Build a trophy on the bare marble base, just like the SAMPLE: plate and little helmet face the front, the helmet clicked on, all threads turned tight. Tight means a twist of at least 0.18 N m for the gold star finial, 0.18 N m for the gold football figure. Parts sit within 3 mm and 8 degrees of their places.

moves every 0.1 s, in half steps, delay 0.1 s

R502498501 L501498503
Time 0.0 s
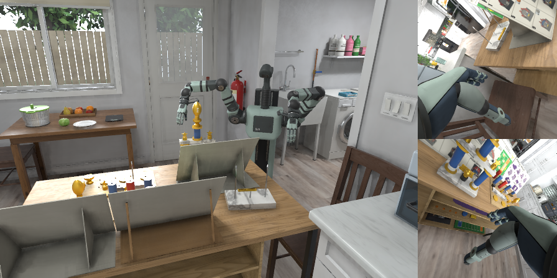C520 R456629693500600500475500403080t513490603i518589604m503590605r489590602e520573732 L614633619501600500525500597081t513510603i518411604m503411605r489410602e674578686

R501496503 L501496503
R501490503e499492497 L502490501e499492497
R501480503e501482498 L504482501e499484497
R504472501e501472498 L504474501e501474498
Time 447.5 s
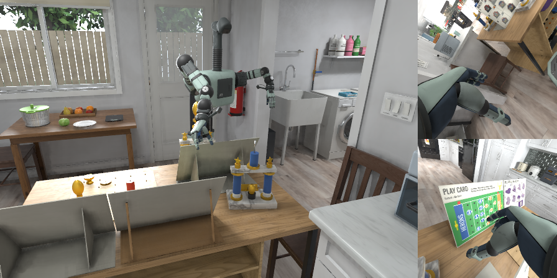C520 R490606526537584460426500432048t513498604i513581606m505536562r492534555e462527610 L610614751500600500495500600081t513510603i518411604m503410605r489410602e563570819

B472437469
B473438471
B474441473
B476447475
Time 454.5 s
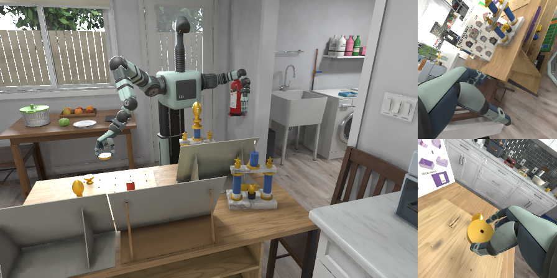C520 R377624544509593465403499475033t512508605i513571605m505537553r492534548e384528605 L559614716501600500512500599081t513510603i518411604m503410605r489410602e525570791

R538418432500480500500r500501499
R539418430500480500500
R541420429500482500500
R541422429500482500500
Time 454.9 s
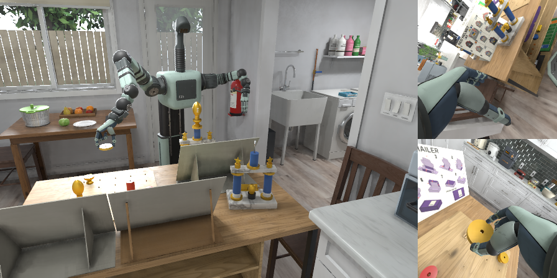C520 R386607530514593466408500461033t512508605i513571605m505537553r492535547e389522607 L559614716501600500512500599081t513510603i518411604m503410605r489410602e525570791

R543428423500482500500
R547448416500482500500
R547470416500482500500
R530486445497488501500
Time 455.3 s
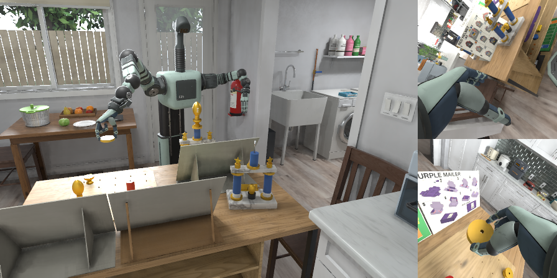C520 R395592514518593469414500450033t512508605i513571605m505537553r492536547e399522604 L559614716501600500512500599081t513510603i518411604m503410605r489410602e525570791

R511494478
hold
hold
hold
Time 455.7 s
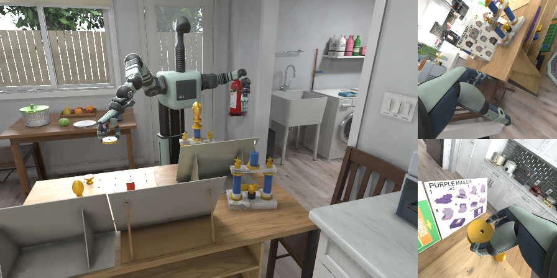C520 R400591506519593469416499445033t512508605i513571605m505537553r492536547e404526601 L559614716501600500512500599081t513510603i518411604m503410605r489410602e525570791

hold
B501502501
B504509504
B508519508
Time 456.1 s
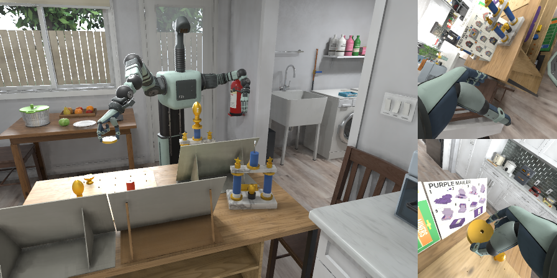C520 R400591506519593469416499445033t512508605i513571605m505537553r492536547e404526601 L559614716501600500512500599081t513510603i518411604m503410605r489410602e525570791

R505494506500500500500 B511529513
B515538517
B518547521
B521554524
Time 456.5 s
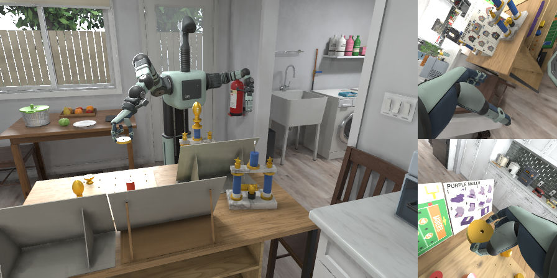C520 R418591507521593470418499442033t512508605i513571605m505537553r492536547e419526602 L569614722501600501508499600081t513510603i518411604m503410605r489410602e534570796

B523559527
B524562528
B525564529
R499498504 B525565529
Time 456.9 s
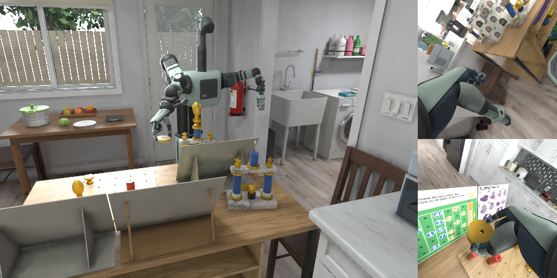C520 R459591511523593472423499436033t512508605i513571605m505537553r492536547e452526606 L594614738501600501501499600081t513510603i518411604m503410605r489410602e552570809

B524563529
B523561527
B522556525
B519550523
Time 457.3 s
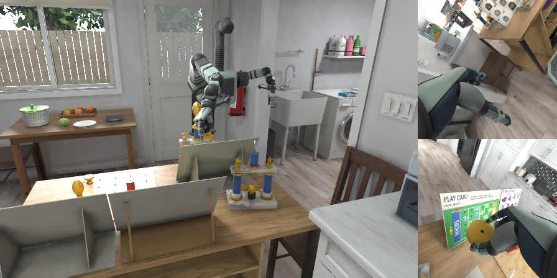C520 R503591520525593474429499430033t512508605i513571605m505537553r492536547e488526613 L619614757500600500492500600081t513510603i518411604m503410605r489410602e570570824

B516542520
B513534515
B510524511
B506514507
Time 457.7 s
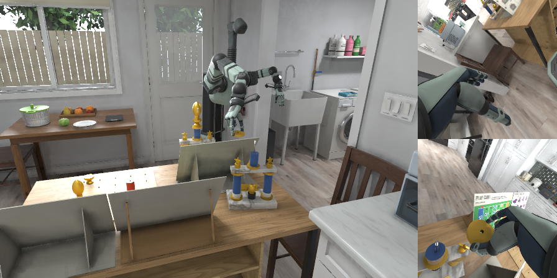C520 R534590528526593475433499426033t512508605i513571605m505537553r492536547e513526620 L635615771500600500487500599081t513510603i518411604m503410605r489410602e583570835

hold
hold
hold
hold
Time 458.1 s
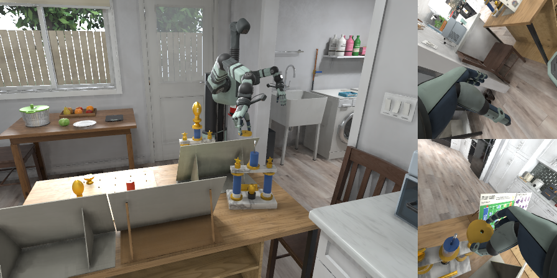C520 R539591530527593475434499425033t512508605i513571605m505537553r492536547e518526622 L638614774500600500485500599081t513510603i518411604m503410605r489410602e585570837

hold
hold
hold
hold
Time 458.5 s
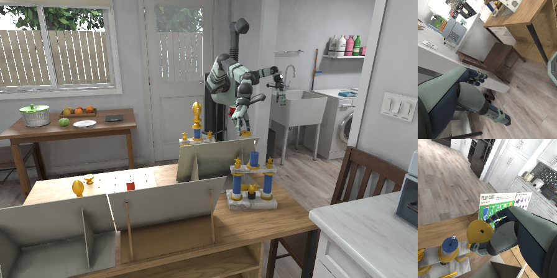C520 R539591530527593475434499425033t512508605i513571605m505537553r492536547e518526622 L638614774500600500485500599081t513510603i518411604m503410605r489410602e585570837

hold
R528498490
R562500482
R570512484
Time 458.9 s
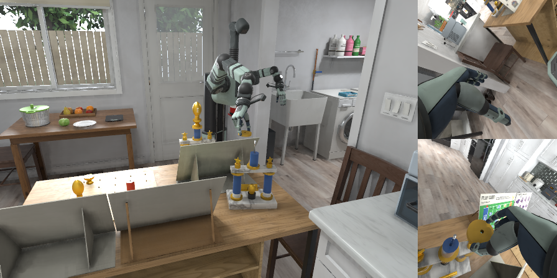C520 R540591529527593475434499425033t512508605i513571605m505537553r492536547e520527621 L637614774501600500485500599081t513510603i518411604m503410605r489410602e585570837

R550520488
R522514497
R502504501
hold
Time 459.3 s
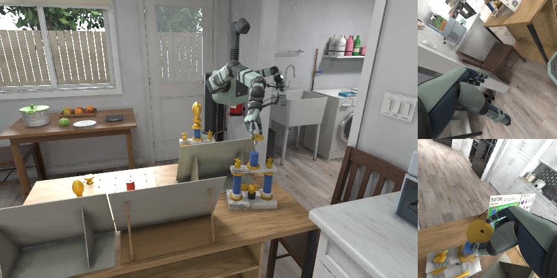C520 R552594526526593476434499425033t512508605i513571605m505537553r492536547e530535620 L638614774500600501485499599081t513510603i518411604m503410605r489410602e585570837

hold
R492502504499502497500
R490508505499502496500
R490510505
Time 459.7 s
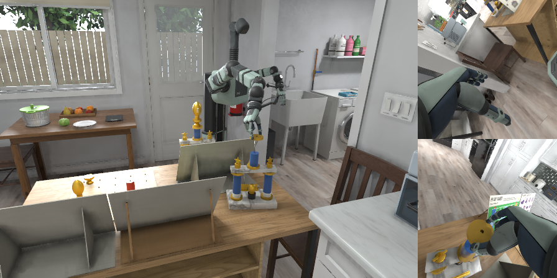C520 R551594526527593475433499425033t512508605i513571605m505537553r492536547e529534620 L637614774500600500485500599081t513510603i518411604m503410605r489410602e585570837

R492512504
R495514503
R497516501
R500510500
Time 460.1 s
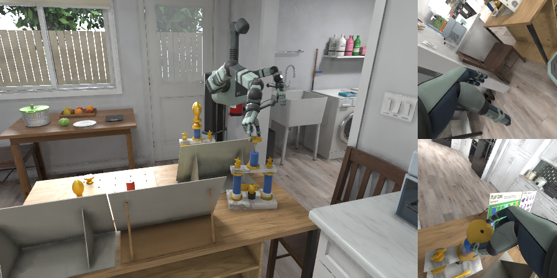C520 R550597527528593475433500426033t512508605i513571605m505537553r492536547e527534620 L637614774500600500485500599081t513510603i518411604m503410605r489410602e585570837

R500504500
hold
hold
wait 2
R499534502
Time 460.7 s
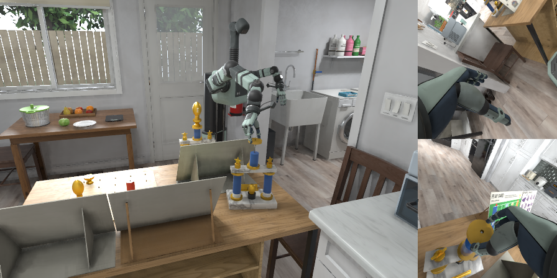C520 R550598527528593475433500426033t512508605i513571605m505537553r492536547e528535619 L637614774500600500485500599081t513510603i518411604m503410605r489410602e585570837

R499566502
R497566501
R497542501t501510499i501490499
R497518501t500503500i500497500
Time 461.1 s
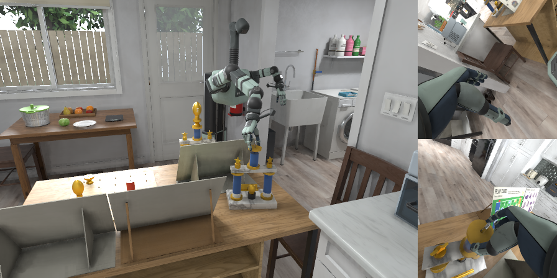C520 R551608527528593475433500426033t512508605i513571605m505537553r492536547e528540617 L638614774500600501485500599081t513510603i518411604m503410605r489410602e585570837

R497506503t500499500i500501500
hold
Rt500499500i500501500
Rt500499500
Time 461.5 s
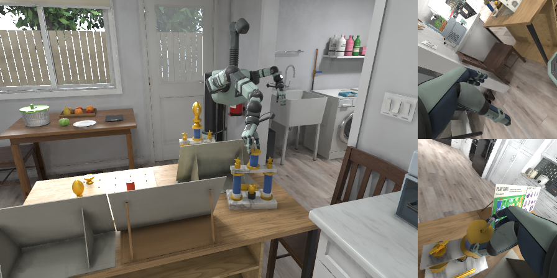C520 R550611527528593475433500426035t512507605i513573605m505537553r492536547e528541617 L637614774500600500485500599081t513510603i518411604m503410605r489410602e585570837

Rt500497500i500503500
Rt500493500i500506500m500499503r500499502
Rt500492500i500507500m500500505r500499504
Rm500499506r500498505
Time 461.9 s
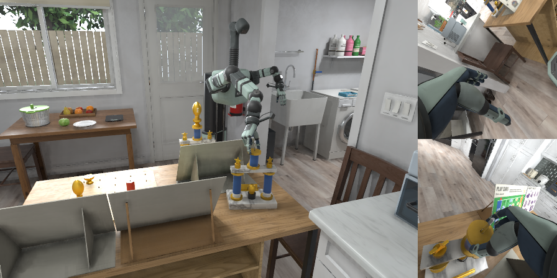C520 R550611527528593475433500426040t512504605i512576605m505537554r492535547e528541617 L638614774500600501485500599081t513510603i518411604m503410605r489410602e585570837

Rm500500505r500499505
R494488506m500500504r500500504
R486470512m500500503r500500503
R474456523t500503500i500496500r500500502
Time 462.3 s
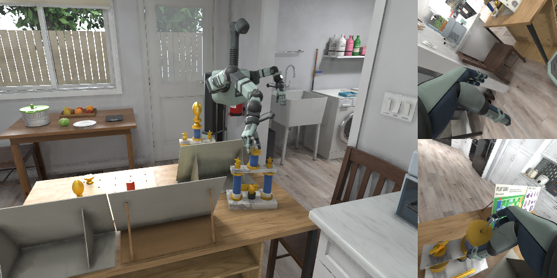C520 R550610527528593475433500426048t512498605i512581605m505536560r492534553e528540617 L638614774500600501485500599081t513510603i518411604m503410605r489410602e585570837

R466456535i500497501
R458476546t500507501i500492501m500500499r500500499
R453506554t500501500i500499500m500500501r500500501
R462520547t500502500i500499500r500500501
